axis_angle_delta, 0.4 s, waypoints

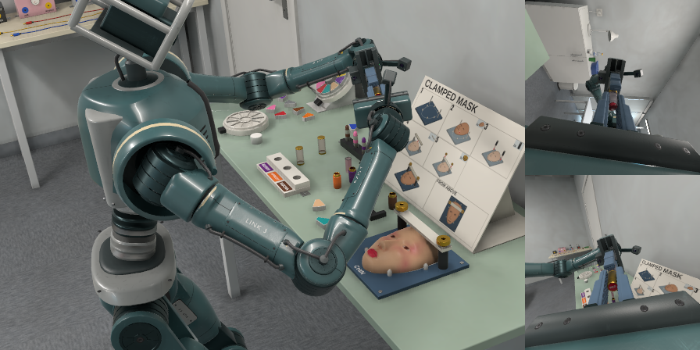R 517 16 391, 21 98 0, 97 -21 9, 15. L 521 49 388, -20 -98 0, -17 3 98, 13. Base. Camera 64 -1430 1024, 11 87 -47, 98 -18 -11

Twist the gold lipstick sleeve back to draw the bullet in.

right position: 0.2 -0.1 -0.3; rotation: 0.21 0.98 0.00 48.1; gripper: 0.0
left position: 0.0 0.0 0.1; rotation: -0.21 -0.98 -0.01 47.9; gripper: 0.9
base: 0.0 0.0 0.0
